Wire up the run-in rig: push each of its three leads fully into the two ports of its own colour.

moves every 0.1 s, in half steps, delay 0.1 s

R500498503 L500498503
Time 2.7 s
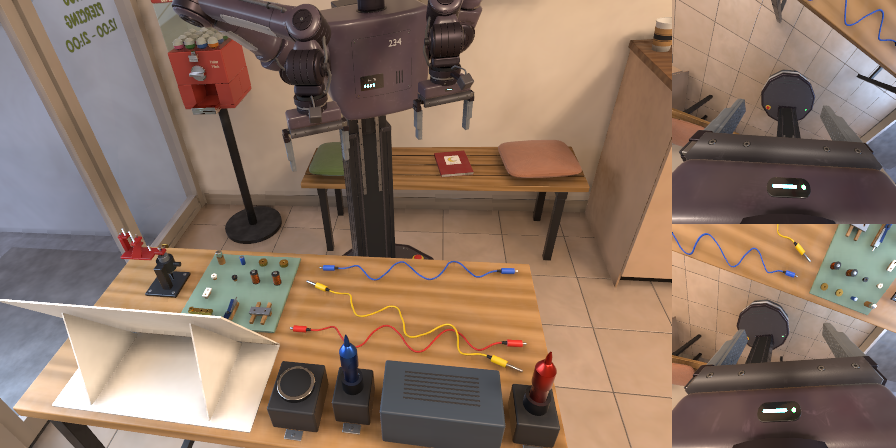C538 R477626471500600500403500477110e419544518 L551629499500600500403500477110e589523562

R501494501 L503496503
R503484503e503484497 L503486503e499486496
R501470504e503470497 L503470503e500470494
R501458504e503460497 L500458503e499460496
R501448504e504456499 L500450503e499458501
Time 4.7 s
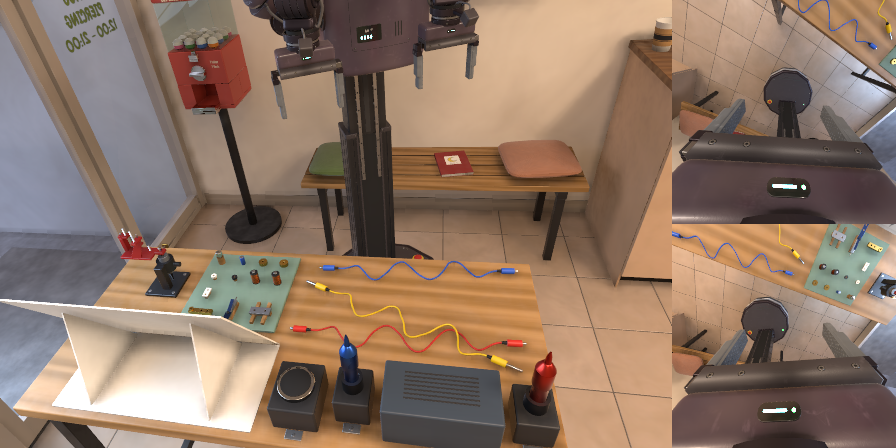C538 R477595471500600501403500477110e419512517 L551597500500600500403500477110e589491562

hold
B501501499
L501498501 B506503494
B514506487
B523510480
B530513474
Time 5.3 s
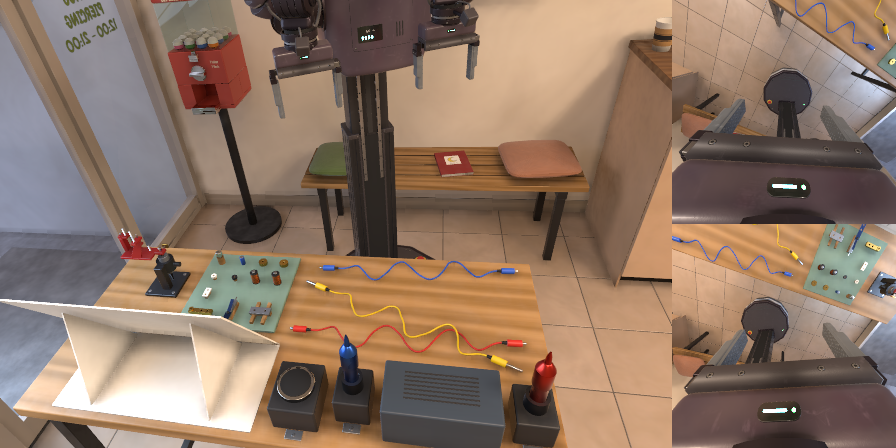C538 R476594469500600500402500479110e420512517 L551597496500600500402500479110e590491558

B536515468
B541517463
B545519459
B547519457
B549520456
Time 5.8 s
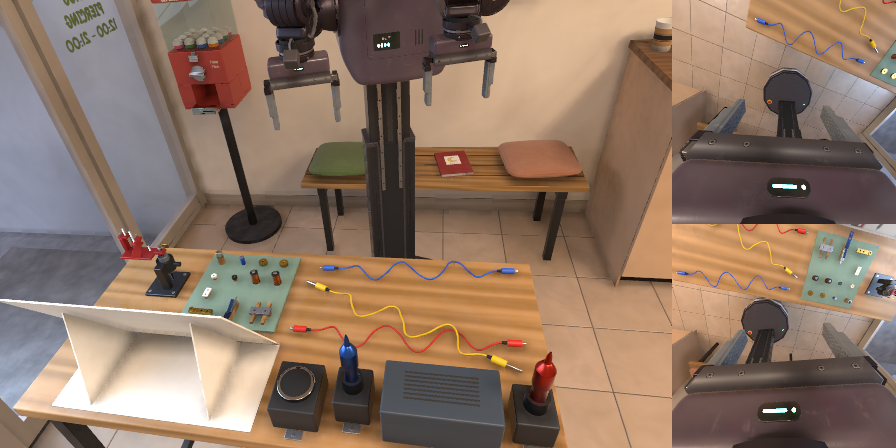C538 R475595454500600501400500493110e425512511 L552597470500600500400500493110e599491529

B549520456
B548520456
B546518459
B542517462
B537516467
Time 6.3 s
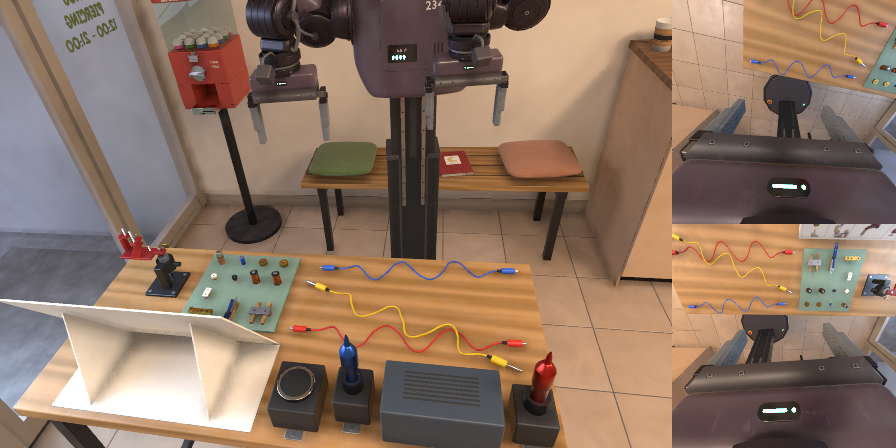C538 R469595438500600501400500510110e429512503 L548597441500600500400500510110e604491491

R499498507 B531514472
B524510478
B517507484
B509504491
hold
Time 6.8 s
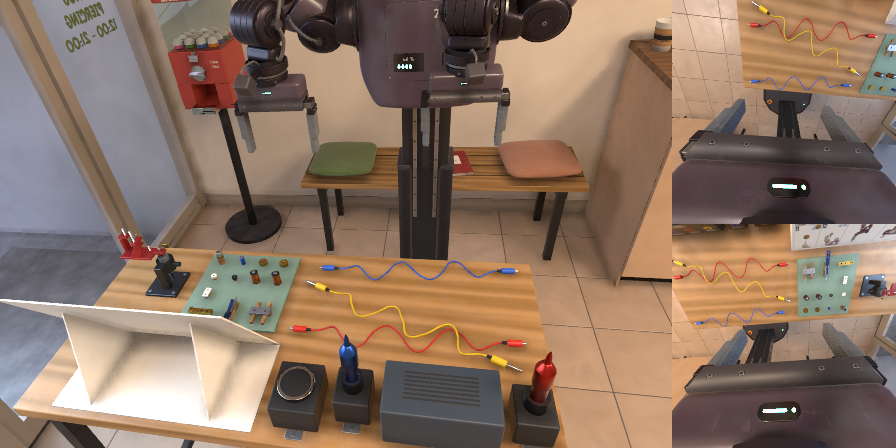C538 R465595430500600500402500519110e431512498 L544597426500600500402500518110e604491469

hold
hold
hold
hold
R503500497 L503502497500456500460e524522456
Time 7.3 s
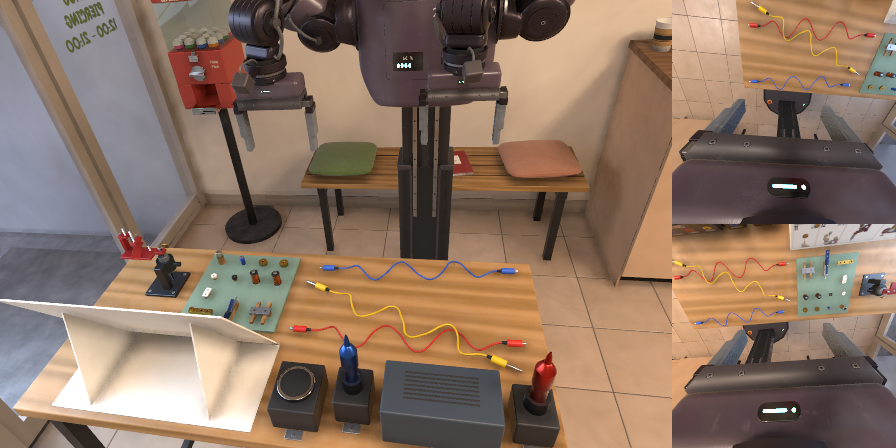C538 R465594431500600500402500519110e431512497 L544597427500600500402500519110e604491468

L501500501500410500460e550546417
L503498503500394500460e548558407
L506498503499394501460e531550429
L504498504497394500460
L501498504499394499460
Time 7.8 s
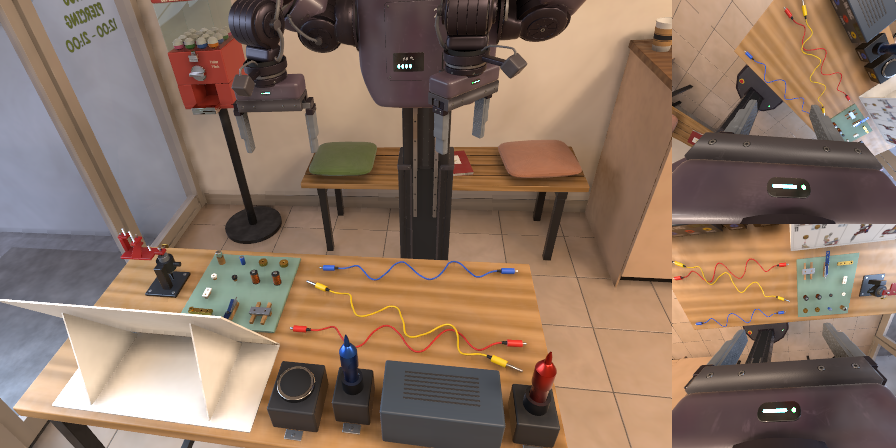C538 R465595430500600500402500519110e431512497 L544597426500600500421500438070e614502451

L500498506500394500464
L500500503500394500500
L503500500500394500500e501516484
L503500500499394501500
L503498503499394501500e500508492
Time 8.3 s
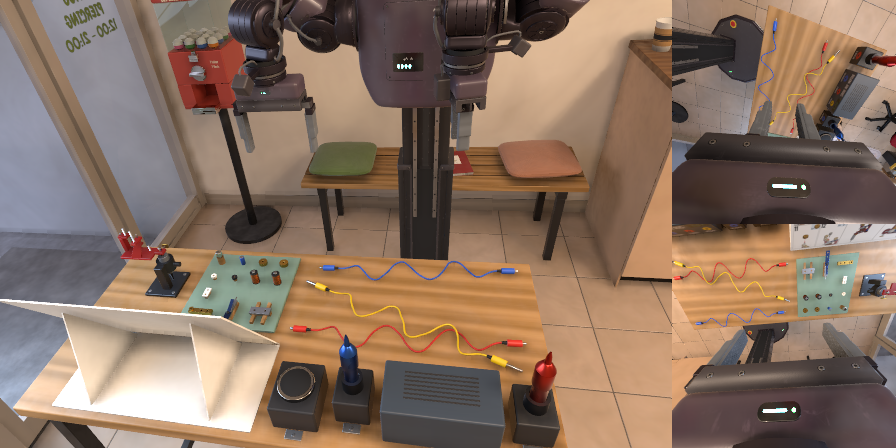C538 R465595431500600500402500519110e431512497 L544597426500600500511500401034e615507445

L501498504500394500500
L503498503500396500500e499510487
L503500503500396500500
L503500503500394500500
L501500501500392500500e497510492
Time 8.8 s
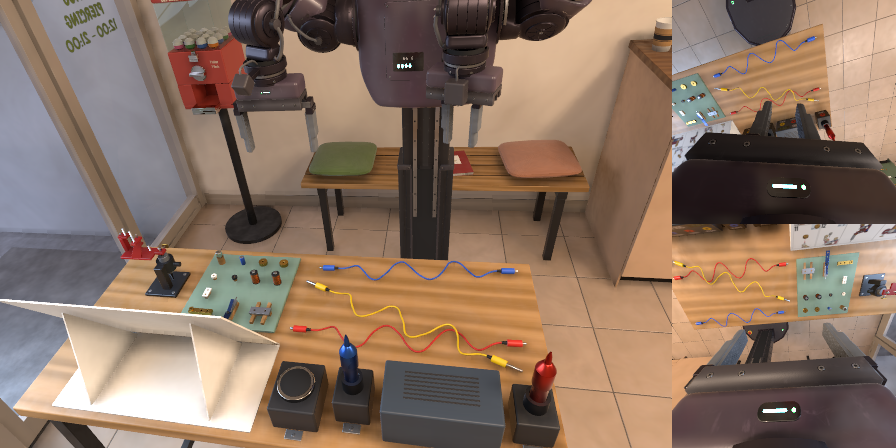C538 R465595431500600500402500519110e431512497 L544597427500600500590500457034e616510442

L501500501500394500500e494494506
L503498503499394499500
L501498504499394499500e497504494
L501500504499394501500e497496503
L503500503499394501500
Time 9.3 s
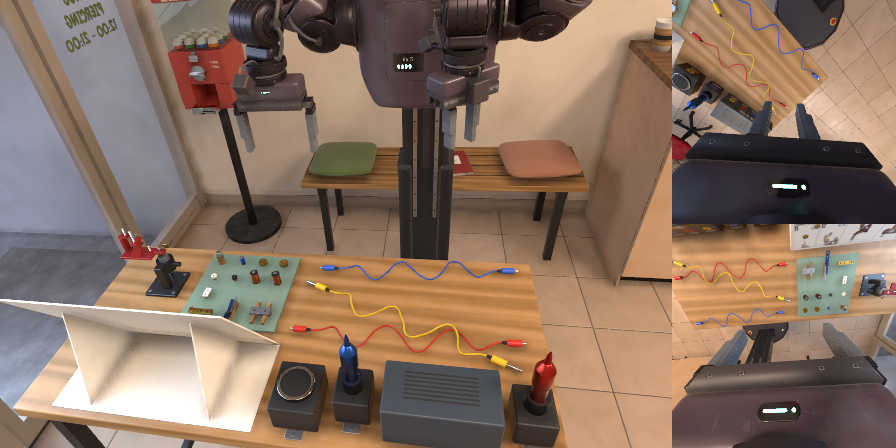C538 R465595431500600500402500519110e431512497 L544597427501600500584499554034e616511441

L503498503500394500500e499506493
L501498501500394500500e494496503
L501498501500394500500e496498501
L503500503500394500500e500504494
L503500503500400500500e499496501
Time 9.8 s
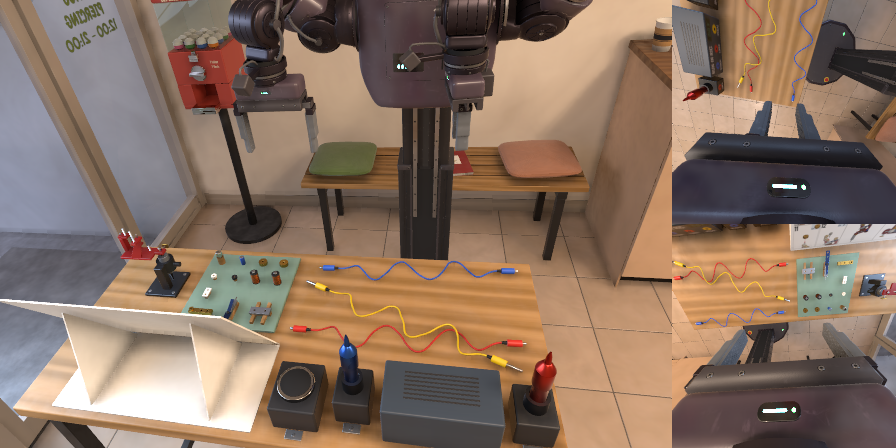C538 R465595431500600500402500519110e431512497 L544597427500600500498500600034e616511441

L503500503500438500500
hold
hold
L501498501
R501500501497500500460 L506500500499498501500
R493512499492502497460 L518514493496492510500
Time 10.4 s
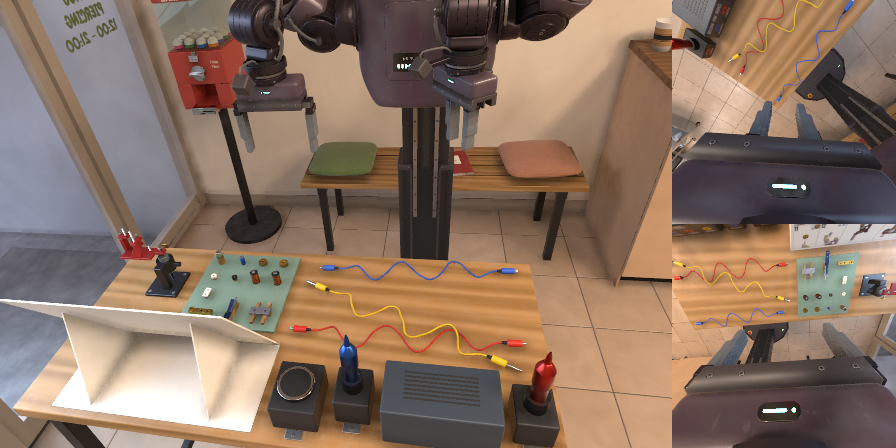C538 R465595431500600500402500519110e431512497 L544597427500600500461500592034e616510441

R486526497483504494460 L534528483491486520500
R483534494477506494500 L544536476487480524500
R482536493475508494500 L547538473487476527500
R479538493475508494460 L545538475487476527500e590558526
R477540491473510493460 L545538475487476524500e583560533
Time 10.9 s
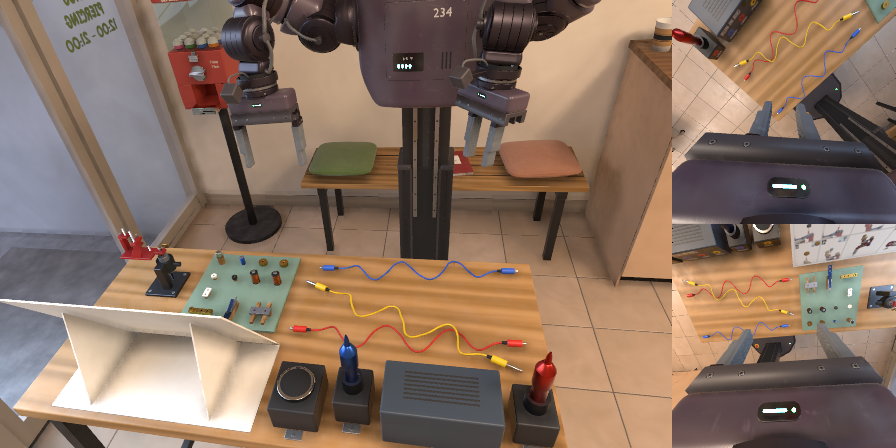C538 R460602429505599484403508522086e422522505 L552605421483598491448499585034e636521443

R477542491473510493462 L543538475487474524500e581570536
R477542491475510494500 L541538473489474525500e578586541
R476544490476512496500 L543538472487474524500e569592547
R479544490477512494500 L543540472489472523500e558592552
R479544490476514493500 L541540473490470521500e551584560
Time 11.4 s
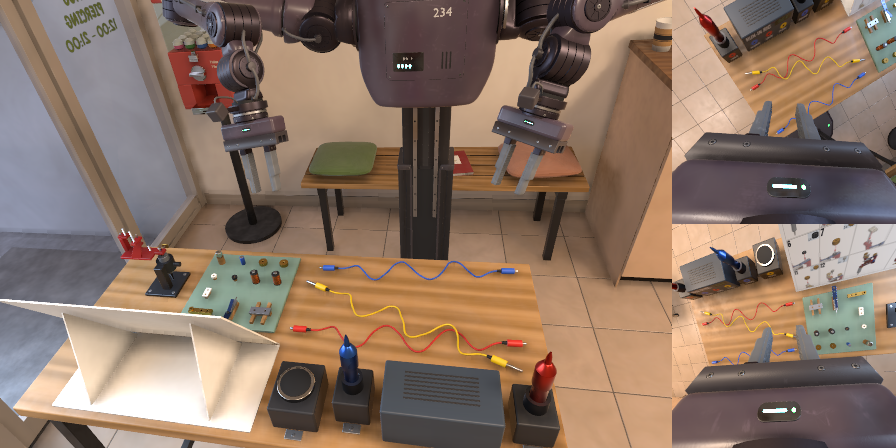C538 R454614426508591460406520528034e412546518 L564616413465590473429493570034e658543455

R479546490476516493500 L538538473490470521500
R480546491477516494500 L535536473490470521500
R482548490479518496500e531602545 L535538473491470520500
R482548487482520496500e531572543 L535538473493470518500
R483550489483522494500 L534540475493468518500
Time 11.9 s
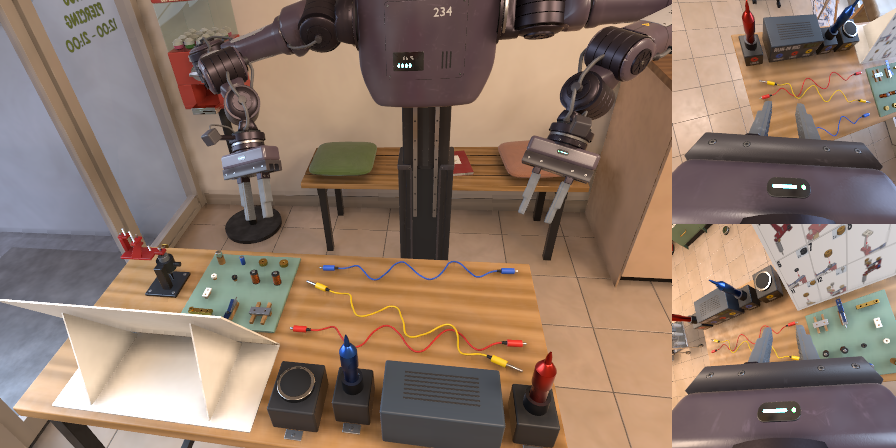C538 R448629422505579439414534537034e417586533 L575628404458578453413481546034e669563475

R484550487486524494500 L531540475493466518500
R486552486487526496500 L530538476494466517500e500502508
R489550486490526496500 L526538477497466514500
R493548487493526493500 L523540477499466516500
R496546487496526493500 L520538477500464514500
